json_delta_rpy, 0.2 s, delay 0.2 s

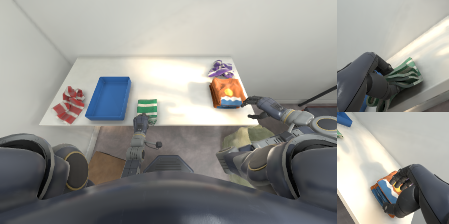R 363 -393 178, 32 19 -93, 81 46 37, 44, tips 15 17 124, 21 76 126, 4 77 126, -13 77 122, -27 79 109. L 382 129 43, 63 0 -78, -78 0 -63, 7, tips 16 -31 125, 23 -52 126, 5 -52 126, -13 -49 123, -28 -48 109. Base. Head 0 62. Camera 96 -1 666, 47 0 -88, 0 -100 0

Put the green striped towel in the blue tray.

{"left": {"position": {"x": 7.2, "y": 0.3, "z": 10.5}, "rotation": {"roll": 0.1, "pitch": 1.9, "yaw": 0.0}, "grip": 0.00}}
